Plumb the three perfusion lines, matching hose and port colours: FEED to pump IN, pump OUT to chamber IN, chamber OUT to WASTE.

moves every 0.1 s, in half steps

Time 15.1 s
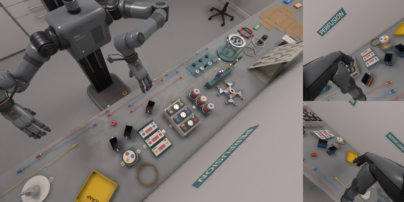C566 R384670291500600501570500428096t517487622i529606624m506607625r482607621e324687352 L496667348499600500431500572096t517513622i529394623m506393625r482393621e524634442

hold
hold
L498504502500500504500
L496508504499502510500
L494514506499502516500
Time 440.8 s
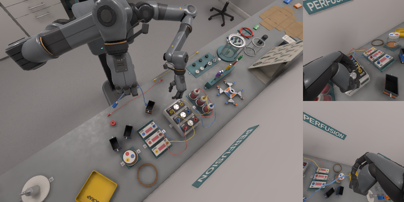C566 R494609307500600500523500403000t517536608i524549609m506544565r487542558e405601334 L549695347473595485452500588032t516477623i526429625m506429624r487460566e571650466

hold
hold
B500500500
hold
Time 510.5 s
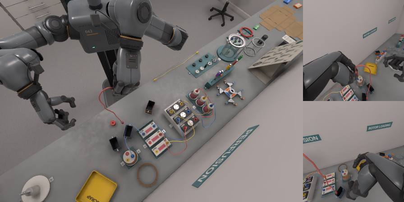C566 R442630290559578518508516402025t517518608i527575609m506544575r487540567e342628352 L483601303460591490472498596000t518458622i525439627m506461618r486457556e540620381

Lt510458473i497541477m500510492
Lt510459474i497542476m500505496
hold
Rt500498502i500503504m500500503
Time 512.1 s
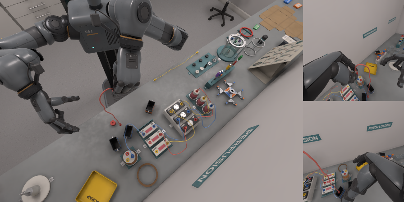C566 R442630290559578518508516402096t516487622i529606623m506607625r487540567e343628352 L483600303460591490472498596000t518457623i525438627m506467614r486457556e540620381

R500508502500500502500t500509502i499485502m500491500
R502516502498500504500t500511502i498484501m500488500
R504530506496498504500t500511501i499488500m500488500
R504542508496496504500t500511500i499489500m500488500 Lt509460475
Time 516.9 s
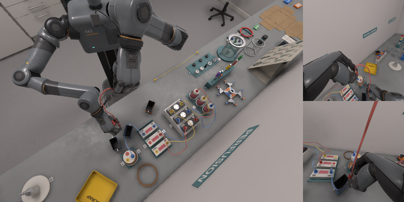C566 R470700298540591514529502404021t517528623i525565624m506566624r487540566e357661346 L483600303460591490472498596000t517457623i525438627m506467614r486457556e540620381

Rt500503500i500496500m500496500
Rt500503500i500496500m500496500
Rt500504500i500496500m500496500
Ri500496500m500496500
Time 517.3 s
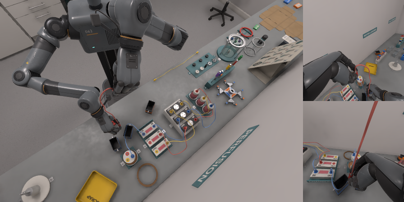C566 R470700298540591514529502404013t517531623i525561624m506561624r487540566e357661346 L483600303460591490472498596000t517457623i525438627m506467614r486457556e540620381

Rt500504500i500496500m500496500
Rt500504500i500496500m500496500
Rt500502500m500495500
Rt500499500i500501500m500495500
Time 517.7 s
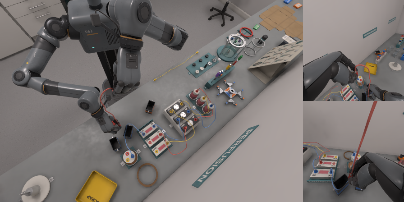C566 R470700298540591514529502404008t517533624i525558625m506556624r487540566e357661346 L483600303460591490472498596000t517457623i525438627m506467614r486457556e540620381

Ri500501500m500495500
Rt501511497i499494498m500497498
Rt503531488i499483494m500489493r500500498
Rt507545474i498475488m500482487r500500497
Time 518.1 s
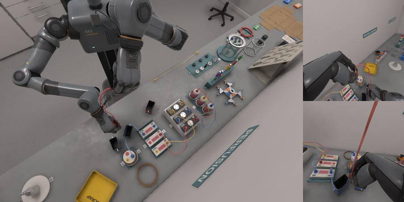C566 R470700298540591514529502404000t515539622i525560625m506548621r487540565e357661346 L483600303460591490472498596000t517457623i525438627m506467614r486457556e540620381

Rt509545471i498471485m500483488
Ri497467483m500485490r500500497
Rt510541473r500500497
Rt510541473i497466482m500485490
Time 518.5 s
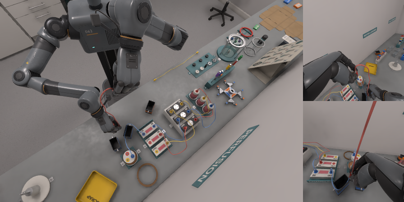C566 R470700298540591514529502404000t515541622i525560626m506546620r487540562e357661346 L483600303460591490472498596000t517457623i525438627m506467614r486457556e540620381

Rt510542473i497465482m500484490r500500497
R502496498 L502502500
R502490492e502488494 L510512499500498500500
R505480482t511543472i497464481m500484489r500501498 L522526499500494500500
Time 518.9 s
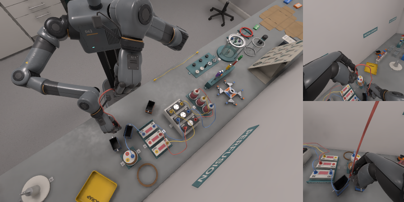C566 R470699296540591514529502404000t515540622i525559626m506545620r487540559e358660345 L484602303460591489471499596000t517457623i525438627m506467614r486457556e541621382

R508466466 L536546498500492500500
R511456453500498500500 L548562497500490500500e538534528
R515456443500496500500t511544471r500501499 L556574497502486498500
R516458435 L560580498502484498500
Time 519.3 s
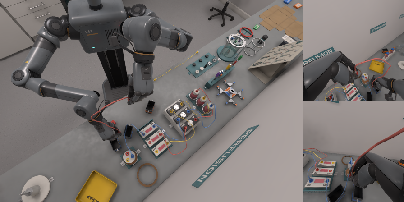C566 R473690285540591515530502405000t515540622i525559626m506544620r487542557e363656341 L495617302462591486462498592000t517457623i525438627m506467614r486457556e548628387

R516462431500498500500 L560582496500486498500
R514464429498496500500 L560582496500486498500
R516460431 L562582498500486498500
R516460437500498498500e547472483 L562580498500486498500
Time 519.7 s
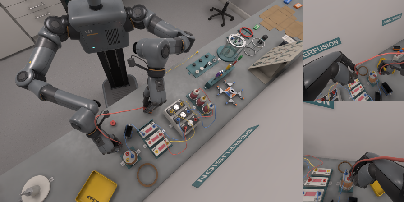C566 R477682269539591515533502406000t515540622i525559626m506544620r487542557e373651337 L509635301465592482452499588000t517457623i525438627m506467614r486457556e556638396

R513468443500498500500e545472487 L560580498500484498500
R509488452498498500500 L560580498500484498500
R506518466t511544472i497463480r500501499 L558582496500486498500
R503546480 L552586497500488498500
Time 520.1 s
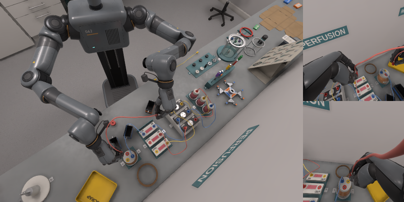C566 R479682260539591516534502406000t515540622i525559626m506544620r486543557e381648334 L522653300468592478442500582000t517457623i525438627m506467614r486457556e560646405

R502568492500500500500 L540590498500490498500
R500580498 L526592498500492498500e508530531
R500574500 L512590499
R498564500 L504584500
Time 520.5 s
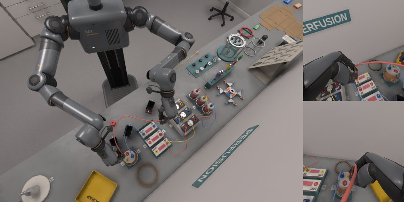C566 R479698260539591516534502406000t515540622i525559626m506544620r486543556e383655336 L528673299470593477438500579000t517457623i525438627m506467614r486457556e562653411

R500552502 L500570502
R500536500t512545471i497462479m500484489 L500552502
R500522500 L500532500
R500512502 L500516500
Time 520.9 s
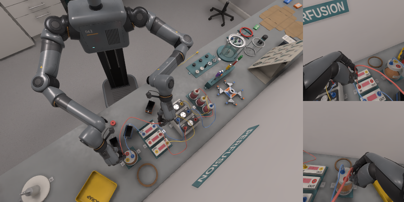C566 R479706260539591516534502406000t516540623i525559626m506544620r486543556e384659337 L528684299470593477438500579000t517457623i525438627m506467614r486457556e562658413

hold
R500500500
hold
hold
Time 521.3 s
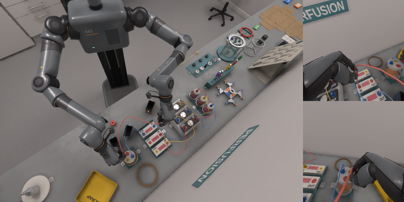C566 R479706260539591516534502406000t516540623i525559626m506543620r486543556e384659337 L528684299470593477438500579000t517457623i525438627m506467614r486457556e562659413

hold
hold
R504506500i497461478m500484488
R508512500500500498500
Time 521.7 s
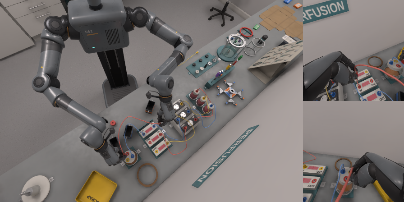C566 R480707260540590516534502406000t516540623i525559626m506543620r486543556e385660337 L528684299470593477438500579000t517457623i525438627m506467614r486457556e562659413

R512516503
R512516503500500498500
R508514502
R502512500
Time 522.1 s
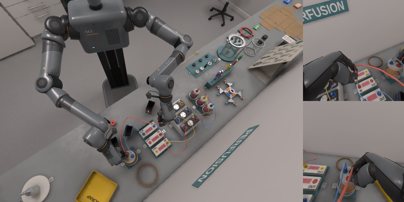C566 R482710260541590516534501406000t516540623i525559626m506543620r486543556e387661337 L528684299470593477438500579000t517457623i525438627m506467614r486457556e562659413

R500512500e502496498
R500518500e502498500
R498524500
R498532502
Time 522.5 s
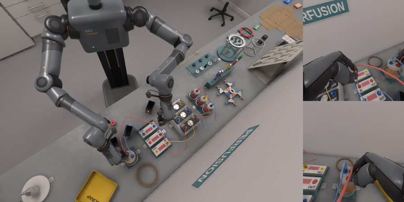C566 R482710260542590515534500406000t516540623i525559626m506543620r486543556e387661337 L528683300471593476438500579000t517457623i525438627m506467614r486457556e562659413

R498538502
R498544502t509548467i497465482
R498550502
R502528498
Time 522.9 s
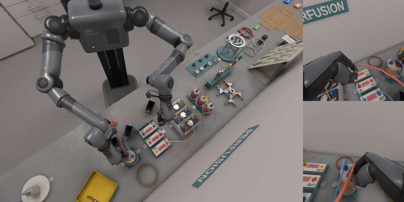C566 R481714261542590515534500406000t515541623i525560627m506543620r486543556e387662338 L527684300471593477438500579000t517457623i525438627m506467614r486457556e561659413

R500526500
R502526500 L504502496
hold
L502504494
hold
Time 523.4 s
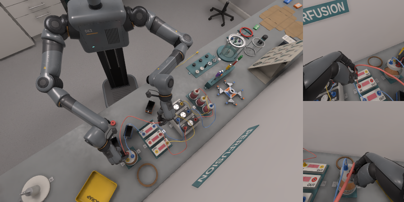C566 R481714261542590515534500406000t515541622i525560627m506543620r486543556e387663338 L528683300471593476438500579000t517457623i525438627m506467614r486457556e562659413

R502524498
R502518498
R504512500
R504510500 L500504494
R506512500
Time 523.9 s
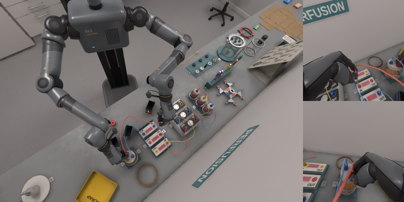C566 R482714261541590516534501406000t515541622i525560627m506543620r486543556e387662338 L528684300471593477438500579000t517457623i525438627m506467614r486457556e562659413

R506518500
R506526500
R506532500
R506538500
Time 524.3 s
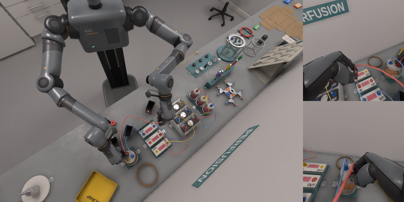C566 R482714261542590515534500406000t515541622i525560627m506543620r486543556e387663338 L527683300471593476438501579000t517457623i525438627m506467614r486457556e561659413

R508540500
L506506492
hold
hold
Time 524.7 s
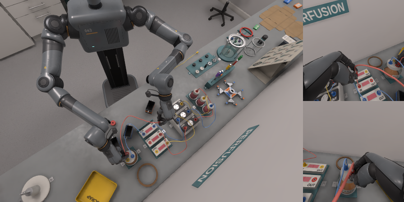C566 R481714261542590515534500406000t515541622i525560627m506543620r486543556e388663338 L527683300471593476438501579000t517457623i525438627m506467614r486457556e562659413

R508530500
R508520500
R510516503
R512512505
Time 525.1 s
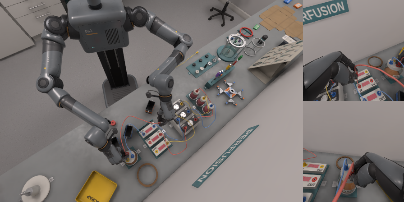C566 R482714261541590515534501406000t515541622i525560627m506543620r486543556e387663338 L528684300471593477438500579000t517457623i525438627m506467614r486457556e562659413

R512512507
R514514507
R512522507 L500502498
R512532507
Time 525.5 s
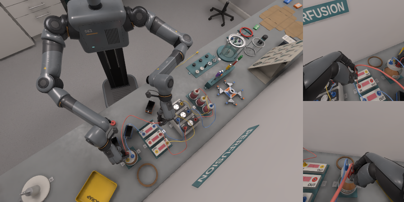C566 R482714261541590515534500406000t515541622i525560627m506543620r486543556e387663338 L527683300471593477438500579000t517457623i525438627m506467614r486457556e562659413

R510540505 L502504496
R510546505
L506508492
R512546505
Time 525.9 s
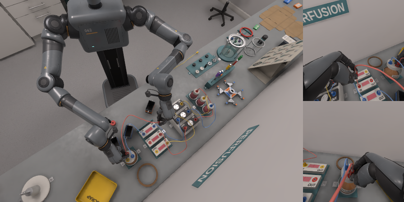C566 R482714261542590514534499406000t515541622i525560627m506543620r486543556e388663338 L527683300471593476438501579000t517457623i525438627m506467614r486457556e561659413

L507508490
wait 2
R510536503
R506526502502500500500
R502514500500500500500 L506506492
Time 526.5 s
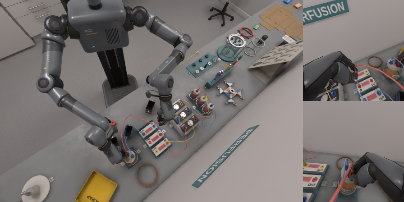C566 R482714261542590514534499406000t515541622i525560627m506543620r486543556e387664338 L528684300471593477438500579000t517457623i525438627m506467614r486457556e562659413

R500506500
R500504500500500500500 L500502496
hold
hold
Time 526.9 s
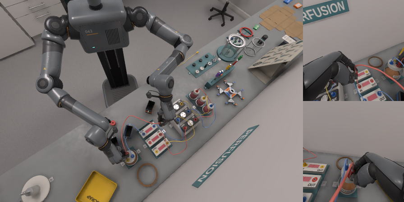C566 R482714261541590514534499406000t515542622i525560627m506543620r486543556e386664338 L528684300471593477438500579000t517457623i525438627m506467614r486457556e562659413

R500504500
Rt507537479i498472488m500488492 L500502498
Rt502514495i499490497m500496497
Rt500499500i500501500m500501500
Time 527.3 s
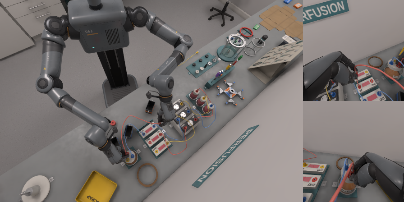C566 R482714261542590514534499406000t516540623i525561627m506543620r486543556e386664338 L528684299471593477438500579000t517457623i525438627m506467614r486457556e561659413

Rt499499500
R502504500t499499499i500501499m500502500 L502500502
Rt498499499i500501499m500503500
Rt499496500i500503499m500509502r500499502
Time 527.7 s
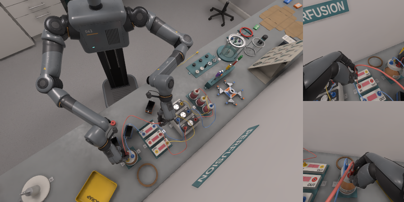C566 R482714261541590514534499406000t517538622i525564627m506544619r486543556e386664338 L528684299470593477438500579000t517457623i525438627m506467614r486457556e562659413

Rt499490501i501506498m500518504r500499505
Ri500504498m500519505r500499505
Rt500493501i500501499m500520506r500499505
Ri500498500m500519506r500499505 L500502498
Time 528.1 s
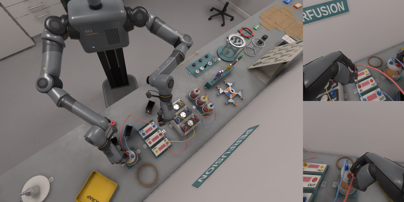C566 R482713261542590514534499406018t516529624i525568625m506558621r487541562e386663338 L528684300471593477438500579000t517457623i525438627m506467614r486457556e562659413

Ri500497500m500517505r500499505
Rm500515505
Rm500513505
hold
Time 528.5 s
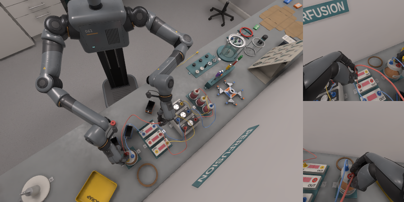C566 R482713261542590513534498406021t516528624i525565625m506566623r487541566e386663338 L528684300471593477438500579000t517457623i525438627m506467614r486457556e562659413

hold
R500508498502500502500m500510504
R504500496502500506500m500510504
R508490494500500508500
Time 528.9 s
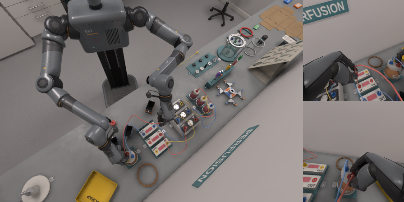C566 R482712261539591514534499406024t516528624i525565625m506572626r487541566e386663338 L528684299471593477438500579000t517457623i525438627m506467614r486457556e561659413

R508484494500500508500m500506503
R508480496500500506500m500497500
R504486498498500504500m500491498
R500492500m500490497
